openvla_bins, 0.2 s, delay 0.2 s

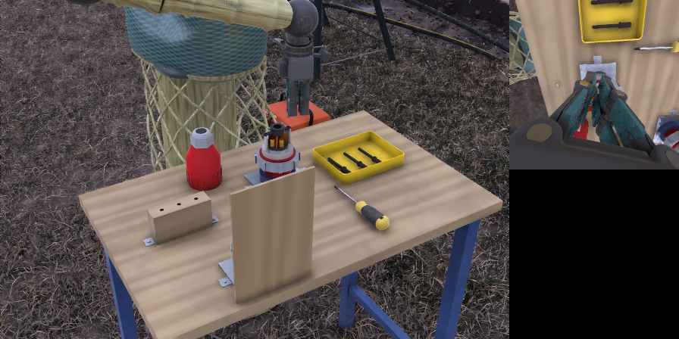R 107 -154 1560, 2 83 56, 16 55 -82, 7. Base. Camera 913, -2 -84 -54

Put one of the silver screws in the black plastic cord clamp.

128 129 128 128 128 128 0 128 128 128
